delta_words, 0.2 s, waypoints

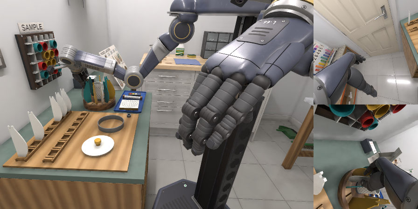R -395 354 911, 24 95 20, -45 -7 89, 7, tips 15 31 125, 15 62 126, 7 44 73, -10 39 64, -21 39 58. L 94 126 203, 0 100 0, 89 0 46, 96, tips 15 12 123, 21 -106 124, 4 -106 125, -13 -107 122, -28 -104 102. Base. Camera 485, 2 44 90, 100 -5 0

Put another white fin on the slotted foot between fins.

R right 0 close 1t500500500i500500500m500500501r500500502l500500501 B500500500
